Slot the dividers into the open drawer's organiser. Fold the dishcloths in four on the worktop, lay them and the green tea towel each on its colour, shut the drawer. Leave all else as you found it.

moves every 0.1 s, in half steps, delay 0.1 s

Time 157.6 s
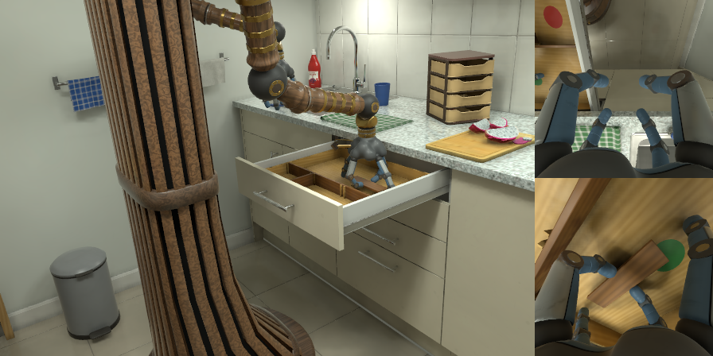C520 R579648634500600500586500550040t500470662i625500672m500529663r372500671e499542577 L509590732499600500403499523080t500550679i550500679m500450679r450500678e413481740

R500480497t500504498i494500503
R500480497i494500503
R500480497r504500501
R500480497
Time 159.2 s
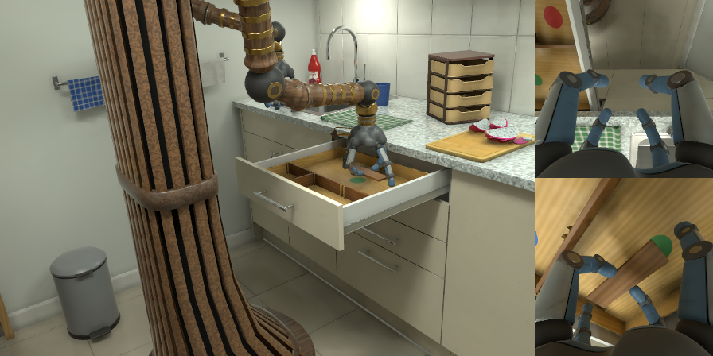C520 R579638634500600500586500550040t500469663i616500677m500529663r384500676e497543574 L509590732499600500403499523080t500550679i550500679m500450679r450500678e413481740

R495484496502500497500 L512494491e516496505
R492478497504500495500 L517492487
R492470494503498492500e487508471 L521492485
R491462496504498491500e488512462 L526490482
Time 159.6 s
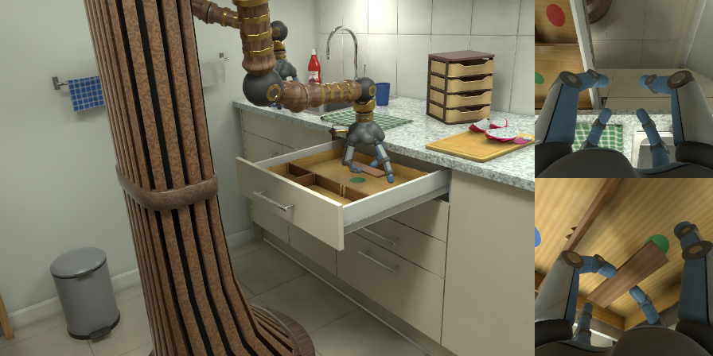C520 R578634634504600502586496551040t500469663i616500677m500529663r384500676e496544569 L512589731499600500403499523080t500550679i550500679m500450679r450500678e416480741

R490458497507498490500e499514444 L534488478
R491460496508498489500e513516428 L538486476
R491466496509498487500e535514412 L539486474501502498500
R491474498511498485500 L539488474
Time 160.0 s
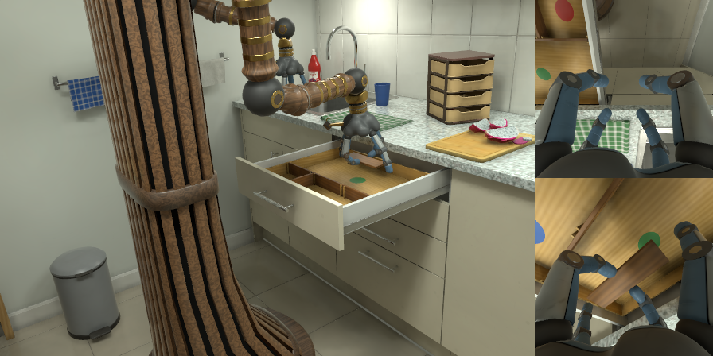C520 R577625634513599507585486551040t500469663i616500677m500529663r384500676e496547555 L520587727499600500403499523080t500550679i550500679m500450679r450500678e423481741

R491476498512498484500e563502405 L541488471
R490476497513500482500e555496414 L545486469
R488476496513500482500e539494427 L546486467
R487476498513500482500e523494442 L544486463
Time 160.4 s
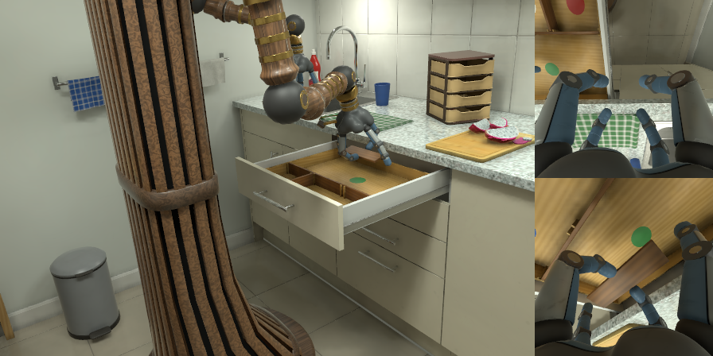C520 R575619635528595516581468550040t500469663i616500677m500529663r384500676e511548529 L531584720500600500403500523080t500550679i550500679m500450679r450500678e434482741

R487478498514500481500e515494449 L543488462
R488478499514498481500 L543488462
R490478497514498481500 L541490461
R491478498514500481500 L540492460
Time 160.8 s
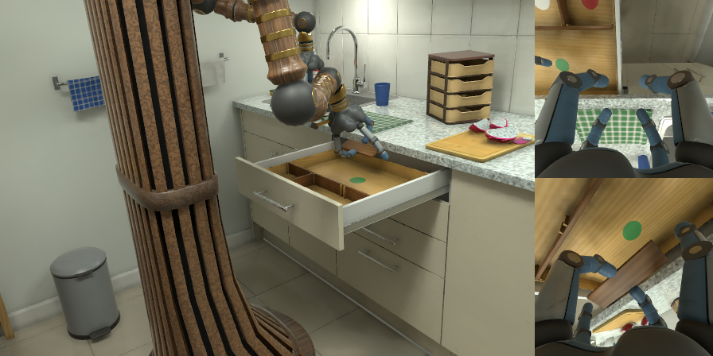C520 R573614636540588524575453547040t500469663i616500677m500529663r384500676e514547520 L539582713500600500403500524080t500550679i550500679m500450679r450500678e442484740

R491480498513500479500 L536494457e544506490
R490480500513500479500 L533496455e544504490
R487482501514500481500 L531496454e543508489
R488482499513500482500 L530496452e541510488
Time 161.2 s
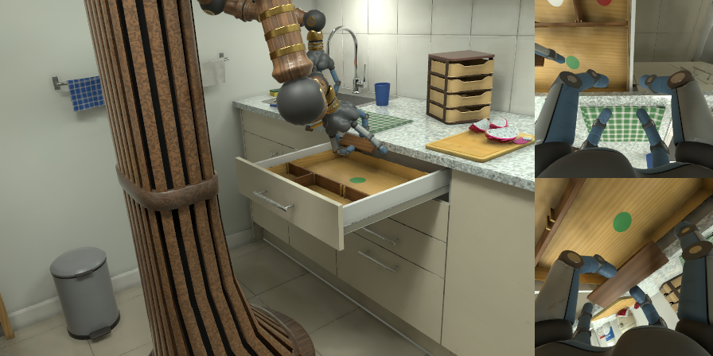C520 R572610636553579532567438541040t500469663i616500677m500529663r384500676e517544512 L547581704500600500403500524080t500550679i550500679m500450679r450500678e451485738

R490482500513498479500 L531496451e541510485
R493484500513500479500 L531498451e542510484
R492486501513500479500 L529500450e542510484
R492486501513500479500 L528500451e542510484
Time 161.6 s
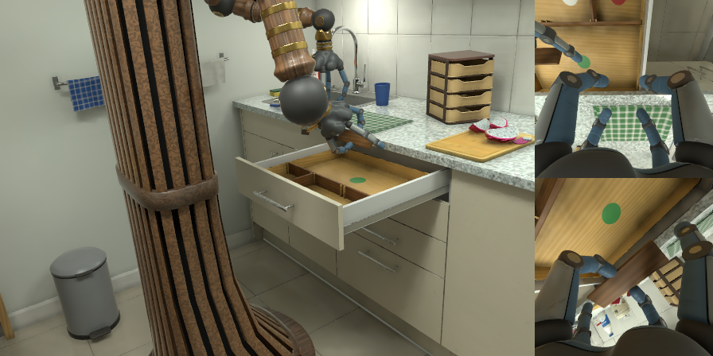C520 R570606637564566539557425535040t500469663i616500677m500529663r384500676e518543507 L554581693500600500403500524080t500550679i550500679m500450679r450500678e460487735

R491488498513500479500 L530498452e543508482
R493488500513500479500 L531498451e543508479
R492488501513500479500 L529498450e543508479
R490490503514500481500 L529498450e544508478
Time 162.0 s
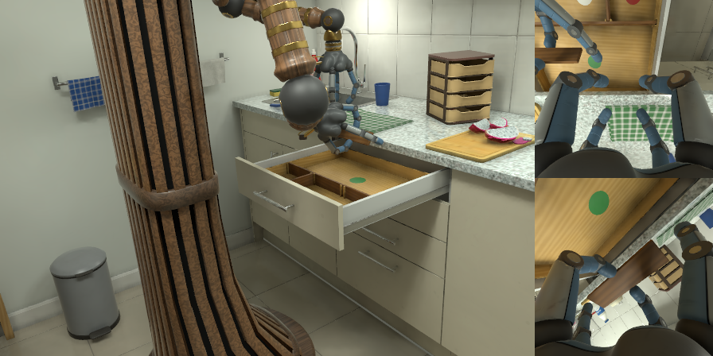C520 R569602638573552544544415527040t500469663i616500677m500529663r384500676e518542505 L561581683500600500403500524080t500550679i550500679m500450679r450500678e470489731

R492492501514500481500 L531498451e542506476
R492492501513500479500 L531498451e543506475
R493492502514500478500 L529500450e542506474
R493494502514500478500 L529500450e542506474
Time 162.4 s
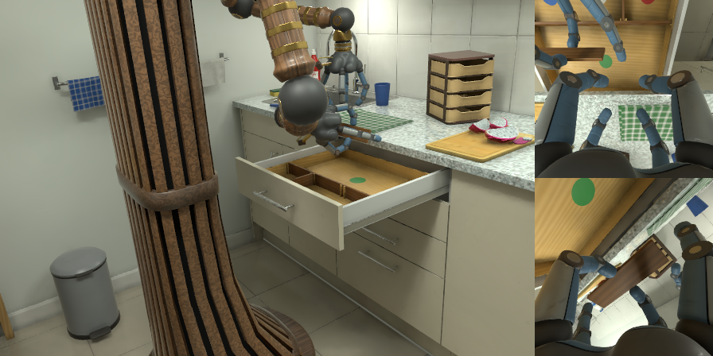C520 R568600639580536549530407518040t500469663i616500677m500529663r384500676e518543505 L568581672500600500403500524080t500550679i550500679m500450679r450500678e479490726

R493496502513500479500 L529498450e543504472
R493496502513500479500 L529498450e541504471
R493496502511500481500e480506517 L527498453e538504471
R493498502510498483500 L525498456500500497500e535504473
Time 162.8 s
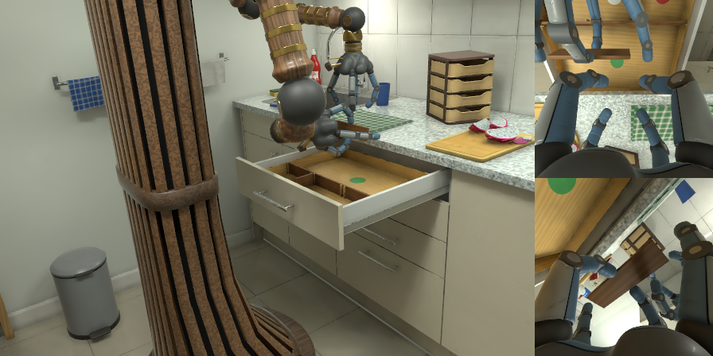C520 R567599640584516552514401508040t500469663i616500677m500529663r384500676e515544509 L575581660499600500403499524080t500550679i550500679m500450679r450500678e491492717

R496498502509500484500 L521498461e531502475
R496500502509500487500 L519498467
R496500502508500489500 L516498472
R496500502504500491500 L511498478
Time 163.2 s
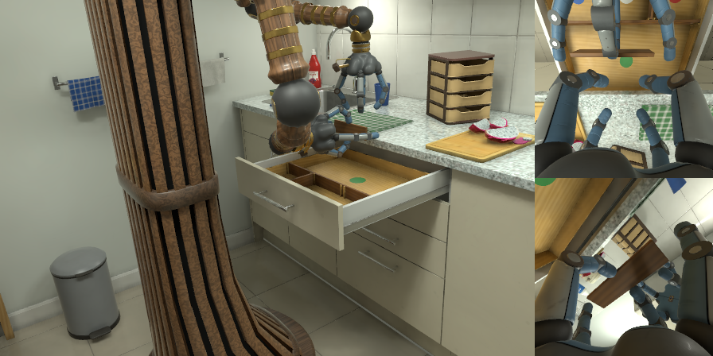C520 R566598641585503553503400501040t500469663i616500677m500529663r384500676e514545513 L580581653500600500403500523080t500550679i550500679m500450679r450500678e496492713

R497498500502500494500 L507498483
R498498499502500497500 L504498491
L499500494
L498500496
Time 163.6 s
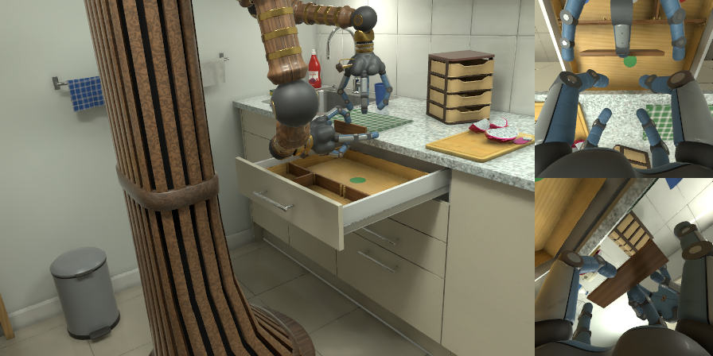C520 R566598641585500553500400500040t500469663i616500677m500529663r384500676e513546514 L581581650500600500403500523080t500550679i550500679m500450679r450500678e498492711

L498498499
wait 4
R497500500 L497500500
hold
R497498500
